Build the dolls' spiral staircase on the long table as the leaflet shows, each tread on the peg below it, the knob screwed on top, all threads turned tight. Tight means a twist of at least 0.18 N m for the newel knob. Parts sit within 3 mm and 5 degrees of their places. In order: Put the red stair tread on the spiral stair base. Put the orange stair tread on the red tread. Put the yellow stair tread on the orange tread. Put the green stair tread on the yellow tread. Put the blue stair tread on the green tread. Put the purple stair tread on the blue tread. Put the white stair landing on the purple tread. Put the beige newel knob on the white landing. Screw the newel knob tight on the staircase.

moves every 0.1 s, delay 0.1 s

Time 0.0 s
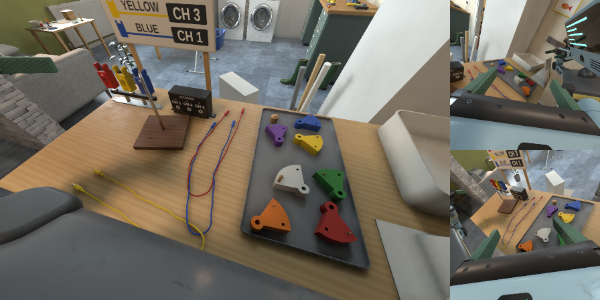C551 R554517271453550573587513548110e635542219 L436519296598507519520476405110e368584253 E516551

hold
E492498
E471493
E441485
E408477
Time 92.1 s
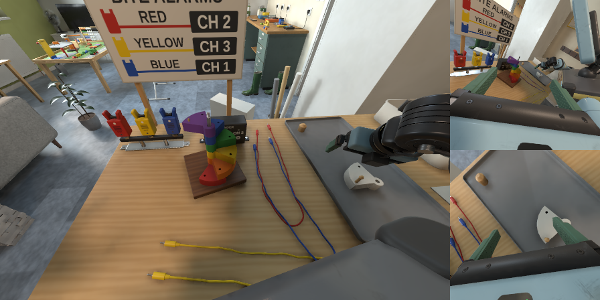C546 R594581321523585548590500457110e644541254 L411522252574507567567476429110e375587180 E485546

R536510482500512500500e506510463
R523506488499508500500e504509476
R511503494
R503501498500501500500
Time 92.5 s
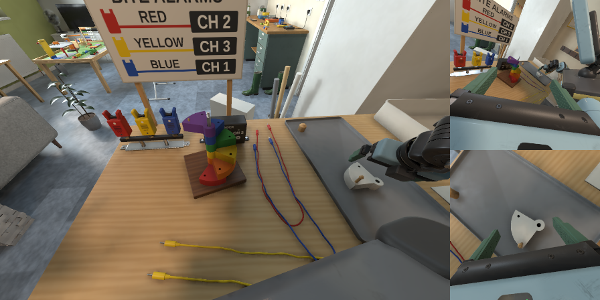C546 R607585314529585544582500443110e647545238 L411521252574507567567476429110e375587180 E485546

hold
hold
R501505502
R502511503
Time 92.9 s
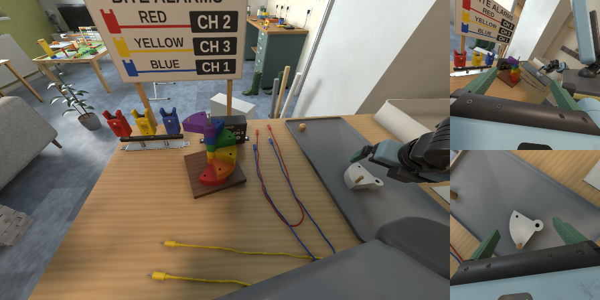C546 R607585313529585544582501443110e647545236 L411522252574507567567476430110e375587180 E485546

R502519504
R502524504
R502525503
R501523502
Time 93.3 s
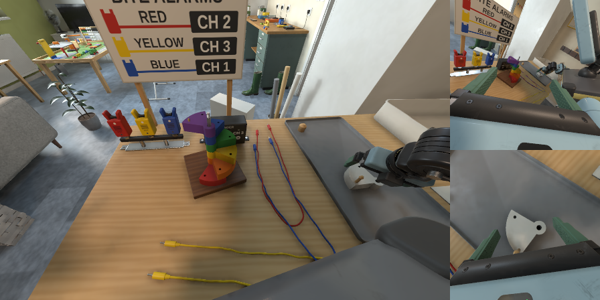C546 R608595315530585543582500443110e647545237 L411522252574507567567476430110e375587180 E485546

R500517501
R500511500
R500505500
hold
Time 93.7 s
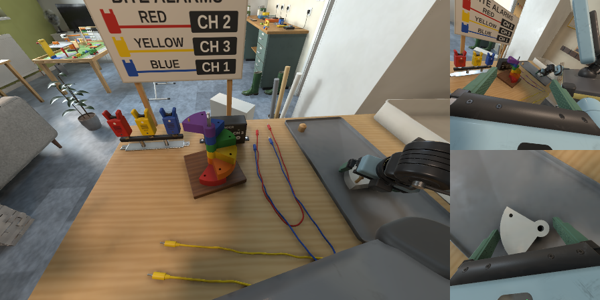C546 R609601315529585543582500443110e647544238 L411522252574507567567476430110e375587180 E485546

hold
R500500500500500500460
R500500500500501500460
R500500500500501500460
R500500500500500500460
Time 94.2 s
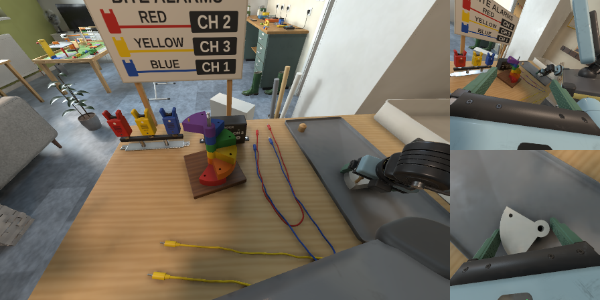C546 R609601315530585543582500443092e647544238 L411522252574507567567476430110e375587180 E485546

R500500500500499500490
R500500500500500500490
R500500500500500500490
hold
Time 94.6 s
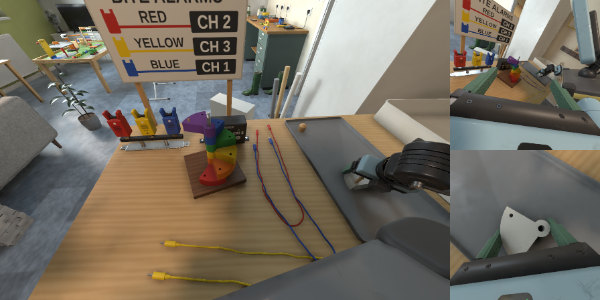C546 R609601315530585543582501443089e647544238 L411522252574507567567476430110e375587180 E485546

hold
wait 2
R500492500
R500483500
R499472500e500504498
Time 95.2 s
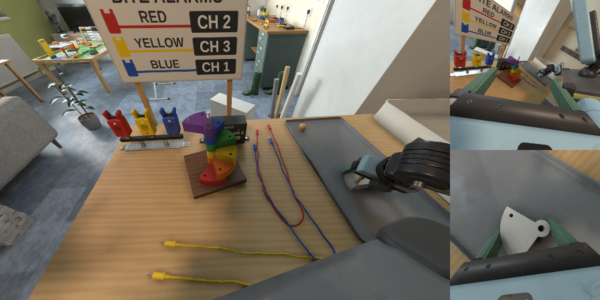C546 R609600315529585543582500443089e647544238 L411522252574507567567476430110e375587180 E485546

R497462501e499505504
R489457505500498500500
R479456508500496499500
R469457513500494499500
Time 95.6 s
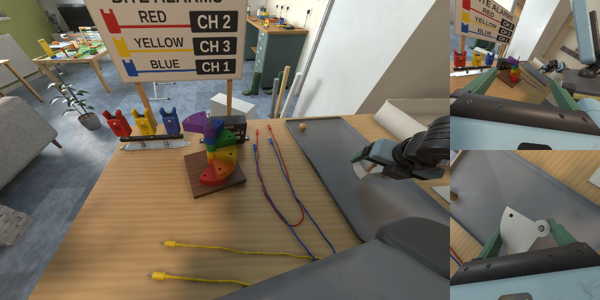C546 R606584316529585544583501444089e647545240 L411521252574507567567476430110e375587180 E485546

R461458516500493500500
R457458518500492500500
R458459517500492500500
R458459517500492500500
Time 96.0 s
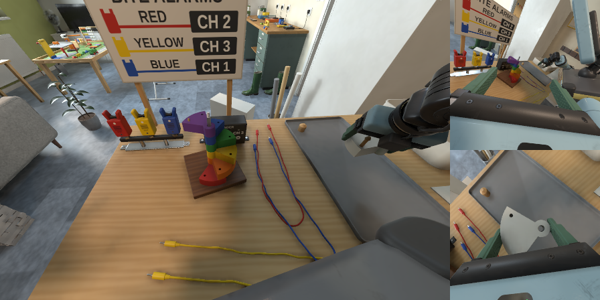C546 R591565323525585547588500453089e642537259 L411521252574507567567476430110e375587180 E485546

R457459518500492500500e473471542
R456461517500492500500
R454464515500491500500
R450474511500490500500
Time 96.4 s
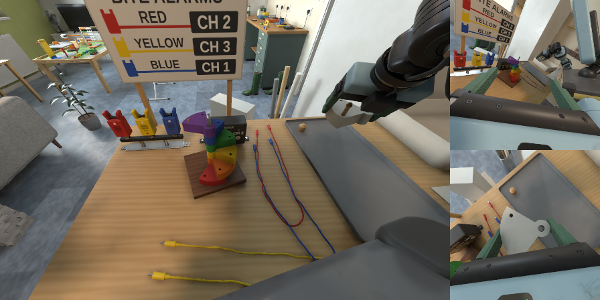C546 R572548330519585549593500464089e630526278 L411522252574507567567476430110e375587180 E485546

R446483508501489501500e466479527
R441491505501488501500e463481526
R438497502500487500500e462484525
R437500500500487500500
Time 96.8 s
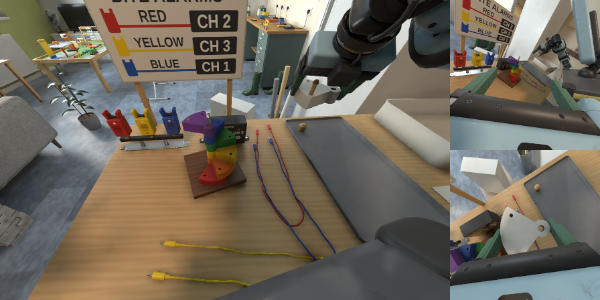C546 R548539334511585552598500479089e615516291 L411521252574507567567476430110e375586180 E485546

R438501498500487500500
R439500493500487501500
R440499487500487501500e458490514
R442499480501487500500e459488510
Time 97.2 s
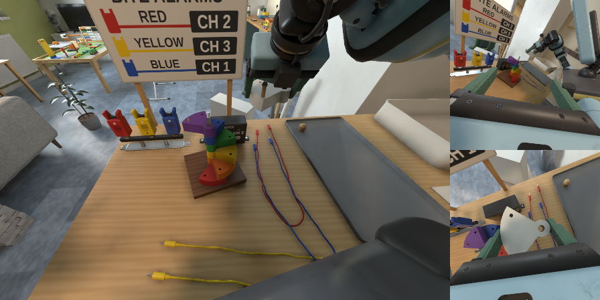C546 R521540333501585552600500499089e595511301 L411522252574507567567476430110e375587180 E485546

R443500476501487500500
R445500475500487501500
R450500478500488501500
R463500483500491500500
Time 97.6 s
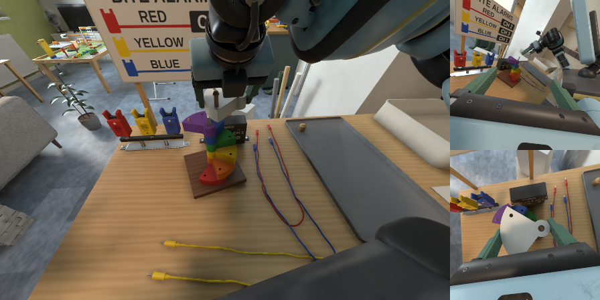C546 R496539323491585552598500518089e576507305 L411521252574507567567476430110e375586180 E485546

R475499489500495500500
R488499495
R497500499500499501500
hold
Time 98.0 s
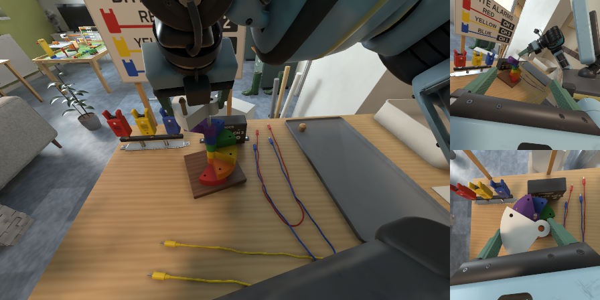C546 R484539318486585551596500527089e566506305 L411521252574507567567476430110e375586180 E485546

hold
hold
hold
hold
R499501504
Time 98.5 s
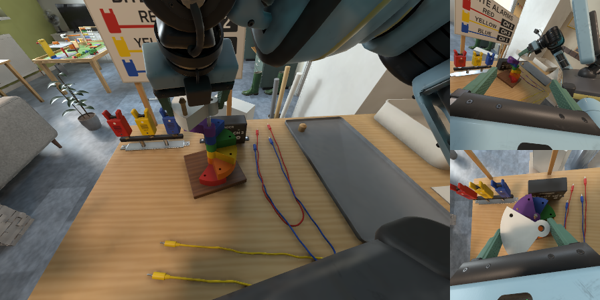C546 R484540318485585551596500527089e567506305 L411521252574507567567476430110e375587180 E485546

R497502509500501500500
R495505514500502501500
R494507517500503501500
R495509515e496502501
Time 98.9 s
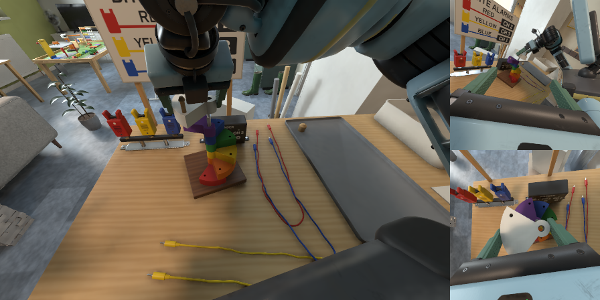C546 R483541322486585551597501525089e566507306 L411521252574507567567476430110e375586180 E485546

R496509511500502501500
R498508505500501501500
R499509501
R500506500
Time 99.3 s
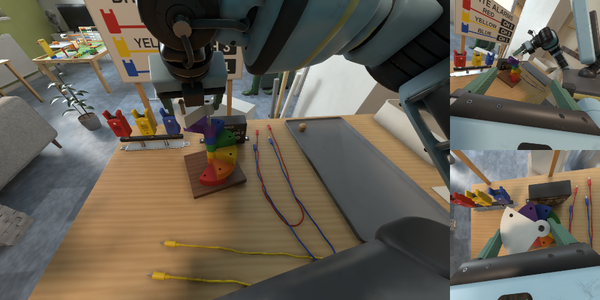C546 R481545326486585551597502523089e565509307 L411522252574507567567476430110e375587180 E485546

R500504500
hold
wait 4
R500500499
hold
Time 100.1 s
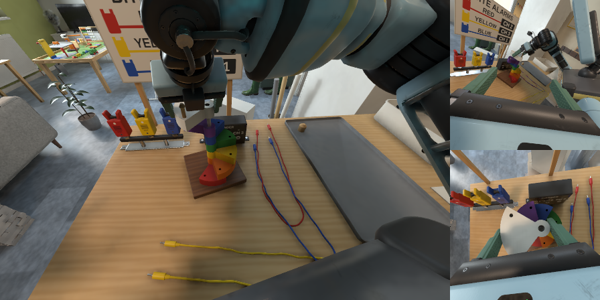C546 R481547326486585551597502523089e565510307 L411522252574507567567476430110e375587180 E485546

hold
hold
R500501500
R500503500
R500507500
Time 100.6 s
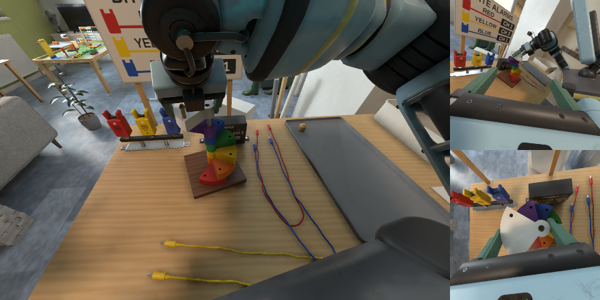C546 R481547326486585551597502523089e565510307 L411522252574507567567476430110e375587180 E485546

R500509500
R500510500
R500510500
R500510500
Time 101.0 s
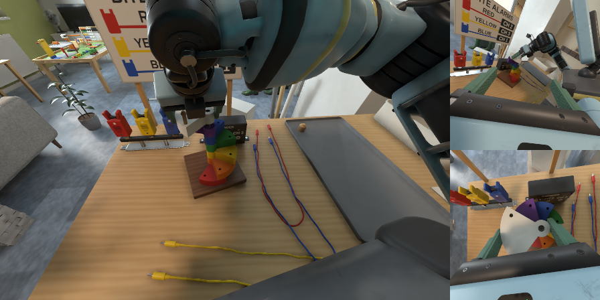C546 R481551326486585551597502523089e565512308 L411522252574507567567476430110e375587180 E485546

R500510500
R500508500
R500505500
hold
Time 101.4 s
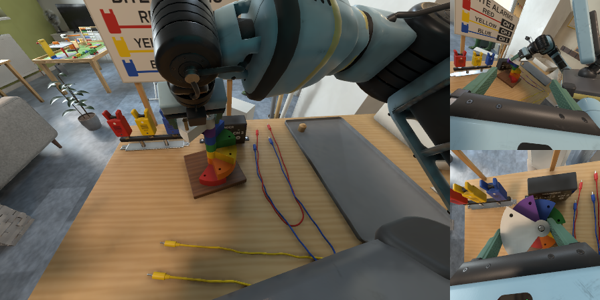C546 R481555326486585551597502523089e565514309 L411522252574507567567476430110e375587180 E485546

hold
R499503500500500500521
hold
hold
hold
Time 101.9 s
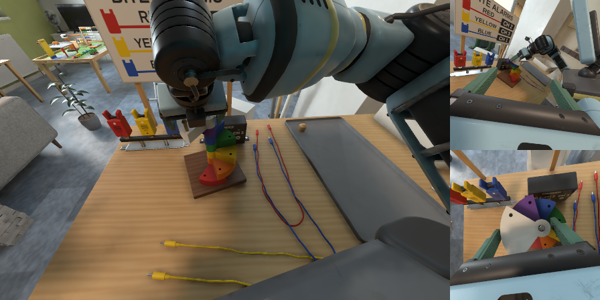C546 R481555326487585551597501523108e564514309 L411522252574507567567476430110e375587180 E485546

hold
hold
R501494495
R504487490500500500494
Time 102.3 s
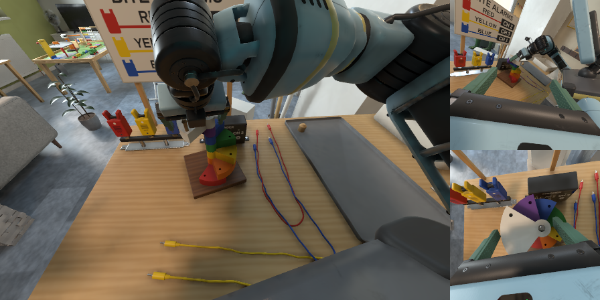C546 R481555326487585551597501523110e565514309 L411522252574507567567476430110e375587180 E485546

R508478486499499500500
R514472486498497500474
R524468497497494499500
R533468511495492498468
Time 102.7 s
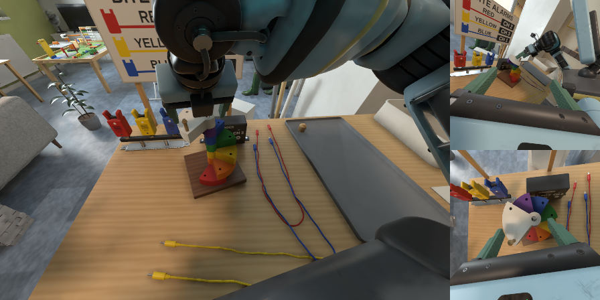C546 R486545321485586549596502526083e568510307 L411522252574507567567476429110e375587180 E485546

R541469522493490497500
R545474527493488497486e540502492
R548483530493487497500e539506492
R549490531493486496500
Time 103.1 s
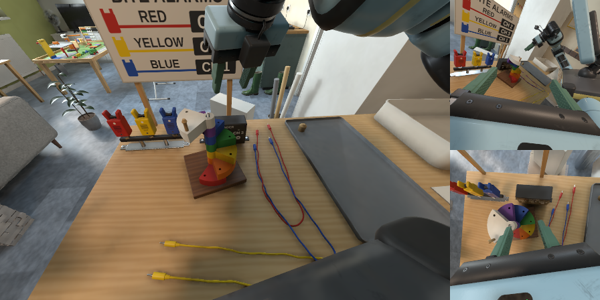C546 R504532330481590538591501541052e584509304 L411521252574507567567476430110e375587180 E485546

R552496533493486496500
R552501533493486495500
R553501533493486494500
R553501533494486494500
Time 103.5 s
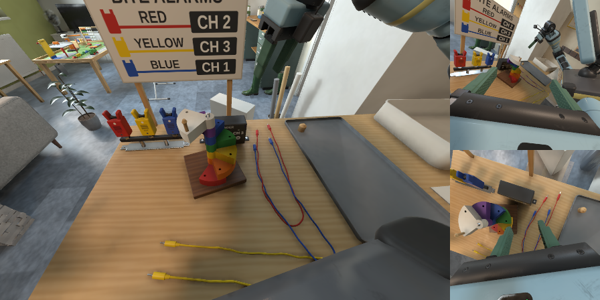C546 R527531344481595524580501559052e597515302 L411522252574507567567476430110e375587180 E485546

R553501534494486494500
R554502534494486494500e502495497
R551505532495486493500e498490497
R548510530496487493500e495494499
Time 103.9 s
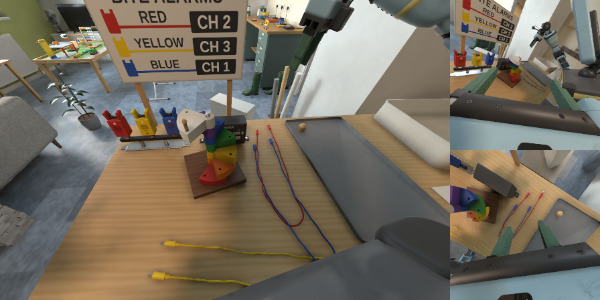C546 R550532359486598511566502575052e600516300 L411522252574507567567476430110e375587180 E485546

R539524526497490494500
R533539522498492495500
R527551518499493496500
R524557516499494497500
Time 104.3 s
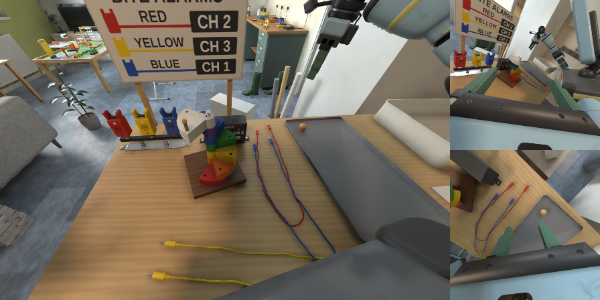C546 R567544369492600504554501584052e600517301 L411521252574507567567476430110e375587180 E485546

R521558515499495496500
R521558514499495496500
R520556514499495497500
R519551513499495498500
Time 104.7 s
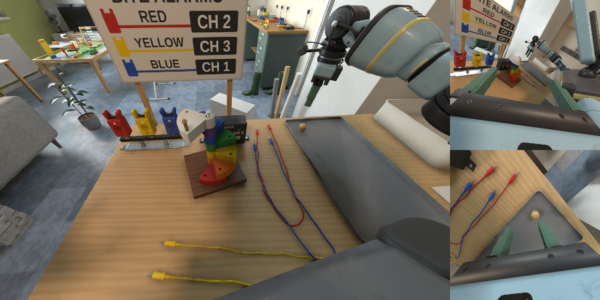C546 R578573376498600501546500589052e602531303 L411521252574507567567476430110e375587180 E485546

R514539509500496498500
R509526506500498498500
R505511503
hold
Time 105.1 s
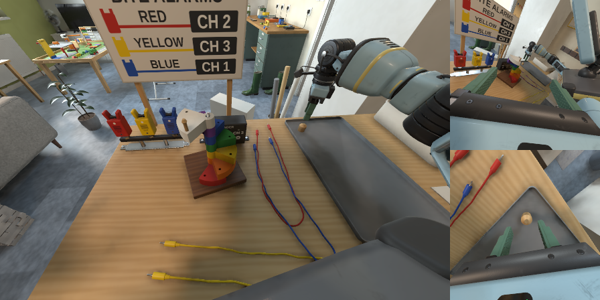C546 R582585379500600500543500590052e601536304 L411521252574507567567476430110e375587180 E485546

hold
hold
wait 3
R500505500
R501512500
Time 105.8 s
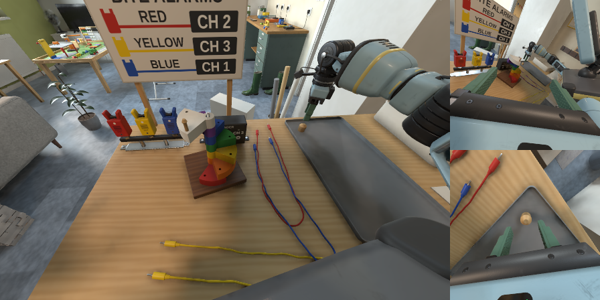C546 R582585379500600500543500590052e601536304 L411521252574507567567476430110e375587180 E485546

R502521500
R502526500
R502526500
R501524500
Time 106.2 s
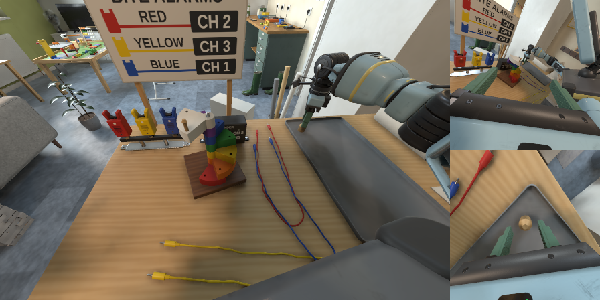C546 R583595379500600500543500590052e601539304 L411521252574507567567476430110e375587180 E485546

R500517500
R500511500
R500505500
hold
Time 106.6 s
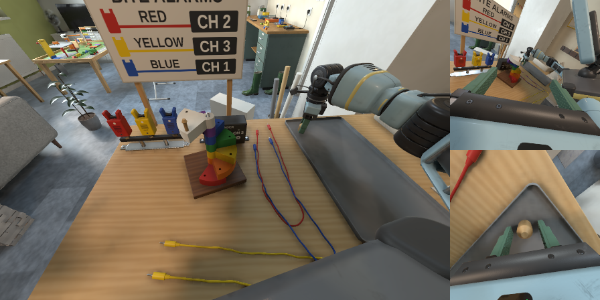C546 R583601379500600500543500590052e601543304 L411521252574507567567476430110e375587180 E485546

hold
R500500500500500500460
R500500500500500500460
R500500500500500500460
R500500500500500500464
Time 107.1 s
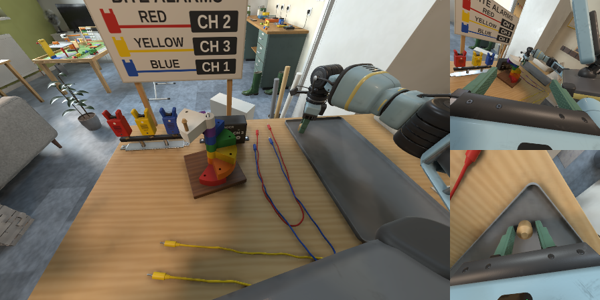C546 R583601379500600500543500590035e601543304 L411521252574507567567476430110e375587180 E485546

hold
hold
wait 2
R500493500
R500483500
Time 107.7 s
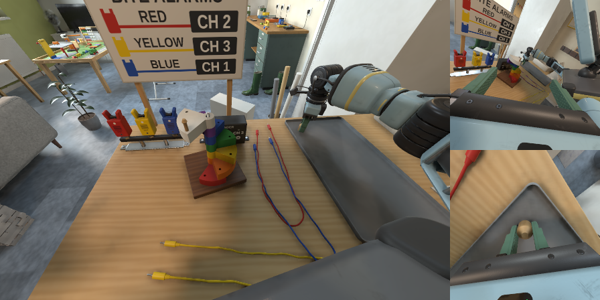C546 R583601379500600500543500590028e601543304 L411521252574507567567476430110e375587180 E485546

R498470499500499500500
R495462497500497500500
R486461492500491500500e502480499
R475464485500485500500
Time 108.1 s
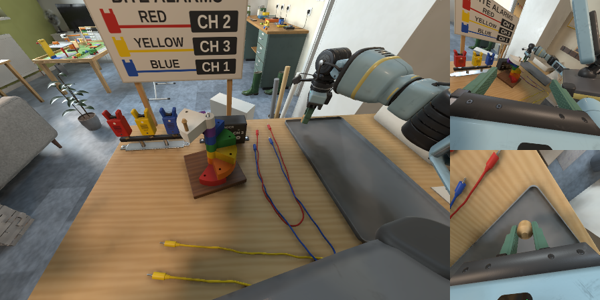C546 R582588378500600501540500592028e602538304 L411521252574507567567476430110e375587180 E485546

R464470479500479500500
R456474474500474500500
R452476473499472500500
R451476472499471500500
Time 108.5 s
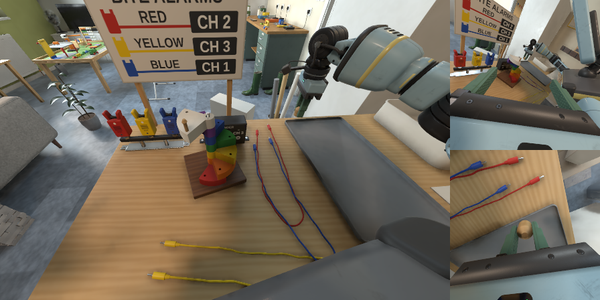C546 R565575369500600501507499600028e604532302 L411522252574507567567476429110e375587180 E485546

R451477472500471500500
R451477472500471500500
R451476472499471500500e481486506
R452476473499472500500e477485507
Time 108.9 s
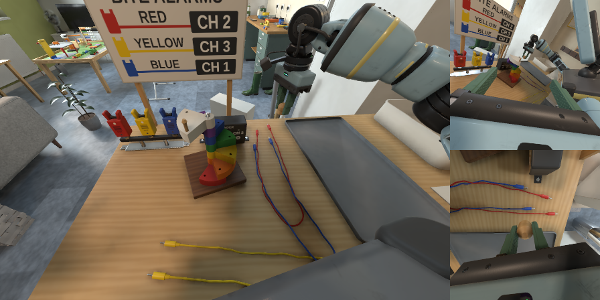C546 R544565357500600501463499593028e599528304 L411522252574507567567476430110e375587180 E485546

R452477473500472501500e476483506
R452477473500472501500e474478504
R452476473500472500500e470477503
R451476472500471500500e467475501
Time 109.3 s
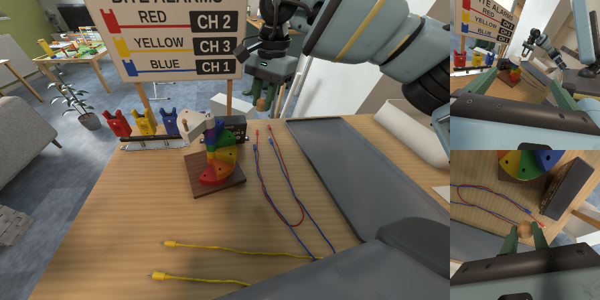C546 R523554345500600501428499570028e589520306 L411521252574507567567476430110e375587180 E485546

R451477472499471500500e465478500
R452477473500472500500e462482500
R454478474500473500500e462487499
R458479476500475501500e463489498
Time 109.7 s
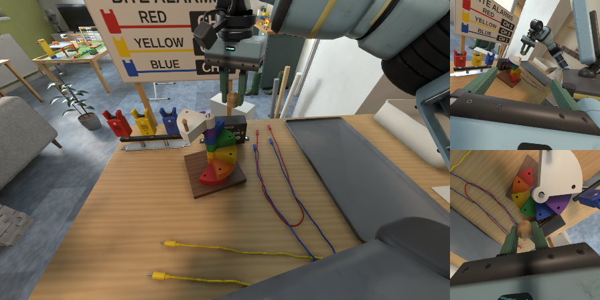C546 R501544333500600501406500533028e573511307 L411522252574507567567476430110e375587180 E485546

R468484482500481501500e471491497
R480490488500488500500
R490495494
hold
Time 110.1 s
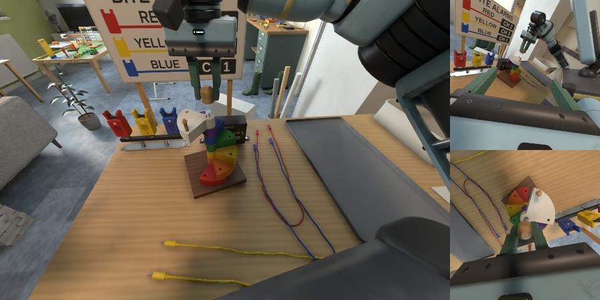C546 R489538326500600500400500508028e560507306 L411522252574507567567476430110e375587180 E485546

R500500501500500500500
hold
hold
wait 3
R500500500500478500500e501496498
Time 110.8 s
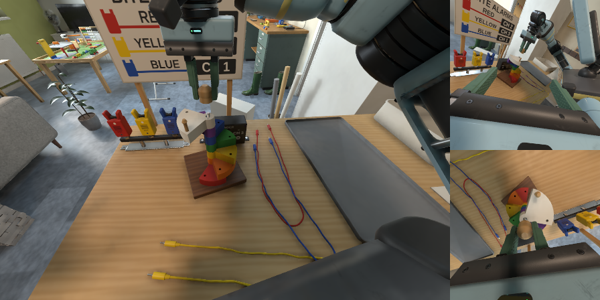C546 R489538326500600500400500508028e559507306 L411522252574507567567476430110e375587180 E485546

R500500500500456500500e501496498
R500500500501448500500
R500500500500448500500
R500500500500448499500
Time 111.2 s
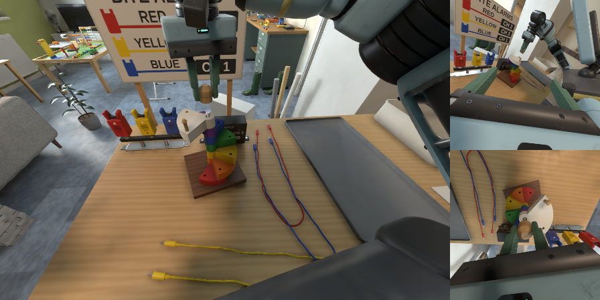C546 R489538326500600501410500457028e560506305 L411522252574507567567476430110e375587180 E485546

R500500500500451500500e499504502
R500500500500470500500
R501500500500490500500
R500500500500498500500
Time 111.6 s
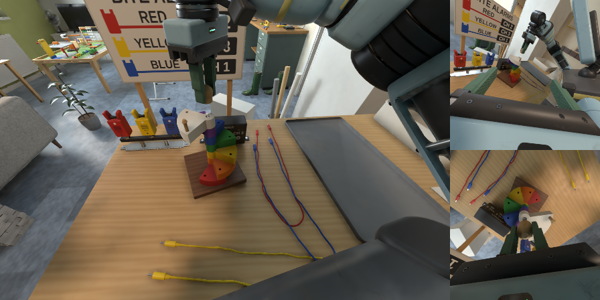C546 R489538326500600501454501411028e559509306 L411522252574507567567476430110e375587180 E485546

hold
hold
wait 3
R500503500
R500507501
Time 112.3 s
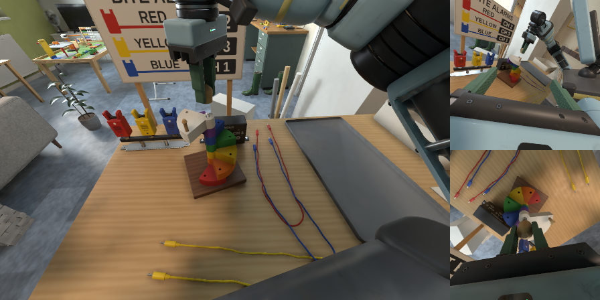C546 R489538326500600501455501411028e559509306 L411522252574507567567476430110e375587180 E485546

R500512501
R500515501
R500515501
R500512501
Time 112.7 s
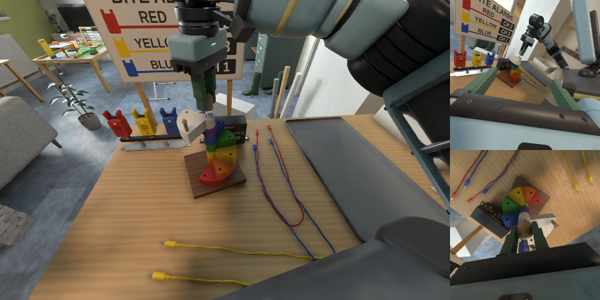C546 R489543326500600501455501411028e560511307 L411522252574507567567476430110e375587180 E485546

R500510501
R500508500
R500507500
R500505501
